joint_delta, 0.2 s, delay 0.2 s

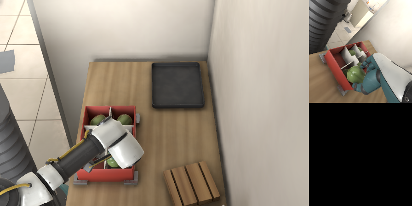R joints -1 73 104 112 -75 -77, 373 -387 155, 12 8 -99, 10 99 9, 29, tips 15 16 125, 15 75 126, 7 45 63, -10 42 56, -22 41 51. Torso joints 426. Base. Camera 131 -1018 1140, 34 57 -74, 85 -52 0

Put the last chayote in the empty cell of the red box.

R495450607477411466485t501514498i501487498m500500500r500500500l501500500 B500500500
